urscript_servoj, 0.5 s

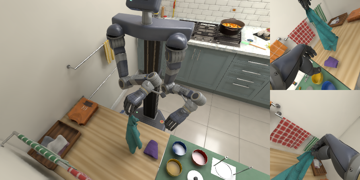R joints -43 45 -26 82 -56 -103 60, 497 98 1249, 55 -20 -81, 76 -28 58, 0, tips 15 39 125, 23 50 126, 4 48 125, -13 47 122, -28 49 109. L joints 38 5 14 112 53 -104 -67, 373 312 1083, 21 -15 -97, -79 56 -26, 47, tips 15 -16 125, 21 -78 125, 4 -78 125, -13 -78 122, -28 -80 109. Torso joints 782. Base. Camera 829 331 1899, -58 -33 -75, -44 90 -6
servoj([-0.7586, 0.7799, -0.4482, 1.4359, -0.9825, -1.7925, 1.0462]) # right
rq_move(255) # right
set_thumb([0.015, 0.039, 0.125]) # right
set_index([0.023, 0.050, 0.126]) # right
set_middle([0.004, 0.048, 0.125]) # right
set_ring([-0.013, 0.047, 0.122]) # right
set_little([-0.028, 0.049, 0.109]) # right
servoj([0.6623, 0.0866, 0.2440, 1.9505, 0.9255, -1.8154, -1.1758]) # left
rq_move(130) # left
set_thumb([0.015, -0.016, 0.125]) # left
set_index([0.021, -0.078, 0.125]) # left
set_middle([0.004, -0.078, 0.125]) # left
set_ring([-0.013, -0.078, 0.122]) # left
set_little([-0.028, -0.080, 0.109]) # left
set_torso([0.782])
set_base([0.000, 0.000, 0.0000])

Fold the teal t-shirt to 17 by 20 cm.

servoj([-0.7080, 0.6848, -0.4459, 1.5264, -0.9794, -1.7635, 1.0378]) # right
set_thumb([0.019, 0.069, 0.111]) # right
set_index([0.019, 0.031, 0.117]) # right
set_middle([0.005, 0.040, 0.121]) # right
set_ring([-0.013, 0.048, 0.122]) # right
set_little([-0.028, 0.050, 0.109]) # right
set_thumb([0.015, -0.015, 0.124]) # left
set_ring([-0.012, -0.078, 0.121]) # left
set_base([0.000, 0.000, 0.0002])
